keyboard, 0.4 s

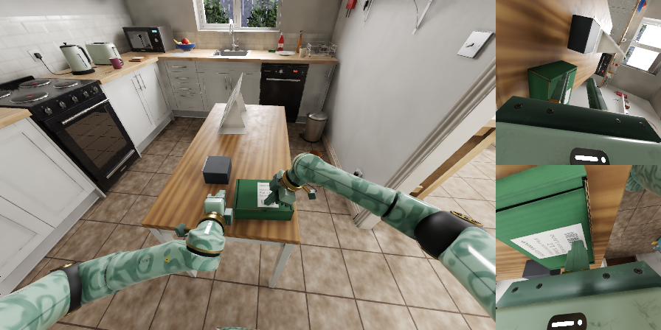R 73 509 349, -46 89 5, -4 4 -100, 0. L -84 450 318, 3 44 90, 2 -90 44, 34. Base. Camera 595, 0 68 73, 100 0 0

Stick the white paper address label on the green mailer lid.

R> d37 r48 s4 z50
